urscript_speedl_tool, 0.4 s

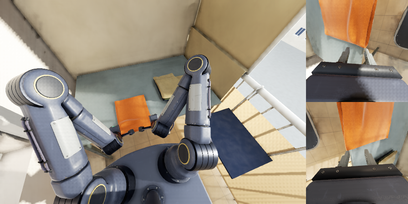R -4 686 309, -18 83 54, -26 -56 78, 46. L -217 686 239, -17 83 53, 26 56 -79, 46. Base. Camera 1542, 0 83 56, 100 0 0

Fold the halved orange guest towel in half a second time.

speedl(in_tool([-0.002, 0.015, 0.006, 0.04, -0.01, -0.01]), a=5) # right
rq_move(147) # right
speedl(in_tool([-0.001, -0.006, 0.004, 0.00, 0.00, 0.00]), a=5) # left
rq_move(149) # left
set_base([0.000, 0.000, 0.000])
